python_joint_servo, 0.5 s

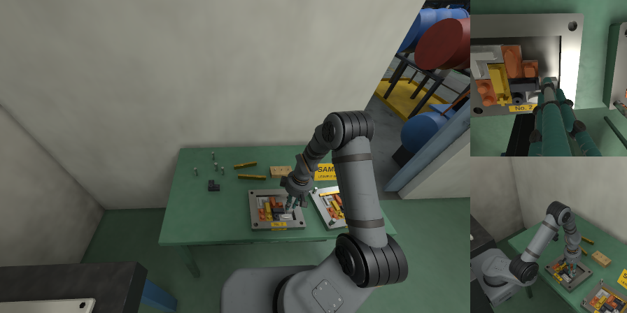R joints 59 -63 46 119 -5 18 -40, 463 -111 899, -1 0 -100, 65 -76 0, 21. Torso joints 861. Base. Camera 21 165 1696, 70 -3 -72, -4 -100 0
arm.servo_j([1.030, -1.106, 0.809, 2.076, -0.091, 0.307, -0.700])
arm.gripper.move(0.021)
torso.move(0.861)
base.move(0.000, 0.000, 0.000)

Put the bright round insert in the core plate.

arm.servo_j([1.031, -1.108, 0.823, 2.074, -0.086, 0.292, -0.701])
arm.gripper.move(0.010)
